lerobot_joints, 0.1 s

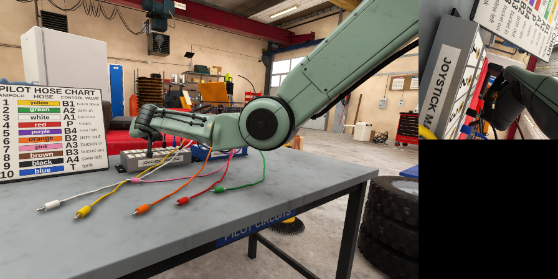R joints -14 37 56 -61 -41 -8, 889 20 949, 44 -82 -38, 89 45 6, 1, tips 23 42 128, 24 69 130, 8 54 75, -13 52 67. Torso joints 650. Camera 133 435 1100, 71 -68 -18, -69 -73 4
{"j1.pos": -13.5, "j2.pos": 37.2, "j3.pos": 56.3, "j4.pos": -61.5, "j5.pos": -41.0, "j6.pos": -8.1, "grip.pos": 1, "thumb_x.pos": 22.5, "thumb_y.pos": 41.8, "thumb_z.pos": 127.9, "index_x.pos": 24.3, "index_y.pos": 69.5, "index_z.pos": 130.5, "middle_x.pos": 8.0, "middle_y.pos": 54.2, "middle_z.pos": 75.1, "ring_x.pos": -13.5, "ring_y.pos": 51.7, "ring_z.pos": 67.2, "t1.pos": 649.7}

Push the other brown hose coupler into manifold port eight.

{"j1.pos": -13.4, "j2.pos": 37.2, "j3.pos": 55.7, "j4.pos": -61.8, "j5.pos": -40.5, "j6.pos": -7.5, "grip.pos": 0, "thumb_x.pos": 25.5, "thumb_y.pos": 56.8, "thumb_z.pos": 120.9, "index_x.pos": 27.3, "index_y.pos": 55.5, "index_z.pos": 122.5, "middle_x.pos": 8.0, "middle_y.pos": 54.1, "middle_z.pos": 75.1, "ring_x.pos": -13.5, "ring_y.pos": 51.7, "ring_z.pos": 67.2, "t1.pos": 649.7}
